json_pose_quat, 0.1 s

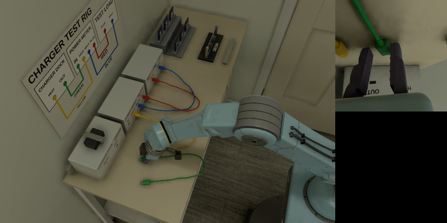R 689 89 20, 36 19 -91, -47 88 0, 26. Camera 427 465 967, 23 -52 -82, -93 -36 -3
{"arm": {"position": [0.689, 0.089, 0.020], "rotation": [0.201, -0.239, 0.949, 0.052], "gripper": 0.026}}

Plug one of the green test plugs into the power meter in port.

{"arm": {"position": [0.691, 0.089, 0.016], "rotation": [0.201, -0.238, 0.949, 0.052]}}
